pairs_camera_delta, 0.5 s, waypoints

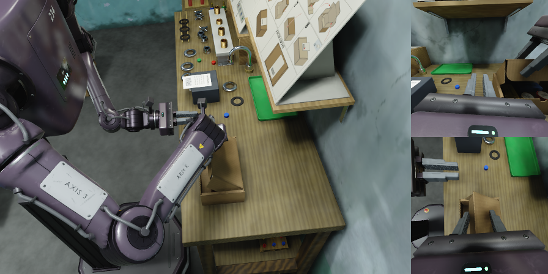R 23 11 1001, 17 14 97, 97 -19 -15, 46. L -38 -69 1082, 100 -6 7, 9 83 -55, 15. Base. Camera 916, -8 -63 -77

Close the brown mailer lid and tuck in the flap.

R: position x=-9 y=+14 z=+16 rotation rx=+0.5 ry=+9.7 rz=-7.6 grip=-1 | L: position x=+17 y=-52 z=+19 rotation rx=+14.6 ry=-0.7 rz=+0.4 | base forward=+0 left=+0 turn_left=+0.0
